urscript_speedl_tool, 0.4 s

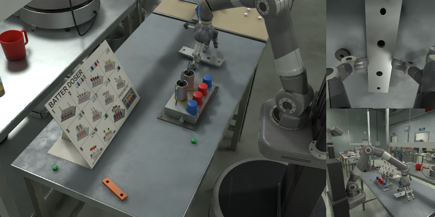R 220 1169 1607, 0 100 0, 48 0 88, 46, tips 0 -37 159, 30 110 169, 0 33 161, -30 108 169. Base. Camera 2017, 2 69 72, 100 -3 0

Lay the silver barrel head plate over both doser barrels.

speedl(in_tool([0.001, 0.000, -0.020, 0.00, 0.00, -0.02]), a=5)
rq_move(203)
set_thumb([0.000, 0.005, -0.005])
set_index([0.000, -0.004, 0.006])
set_middle([0.000, -0.008, -0.005])
set_ring([0.000, -0.009, 0.006])
set_base([0.000, 0.000, 0.000])
